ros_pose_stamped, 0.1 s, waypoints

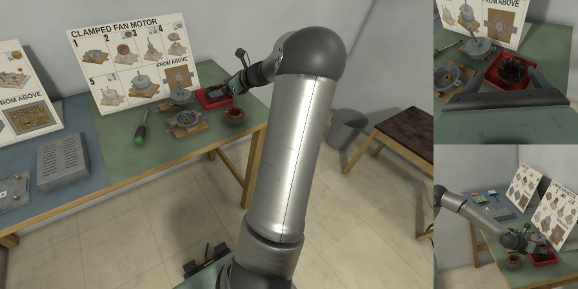R 630 -251 74, 73 39 -56, 47 -88 0, 98. Base. Camera 2 111 540, 59 -33 -74, -48 -88 0
pose: {position: {x: 0.6301, y: -0.2505, z: 0.0743}, orientation: {x: -0.857, y: -0.213, z: -0.455, w: 0.113}}
gripper: {position: 0.0979}
base: {forward: 0.0000, left: 0.0000, turn_left: 0.000}

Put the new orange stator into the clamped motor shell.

pose: {position: {x: 0.5223, y: -0.2595, z: 0.0843}, orientation: {x: -0.866, y: -0.186, z: -0.453, w: 0.099}}
gripper: {position: 0.0984}
base: {forward: 0.0003, left: 0.0000, turn_left: 0.000}
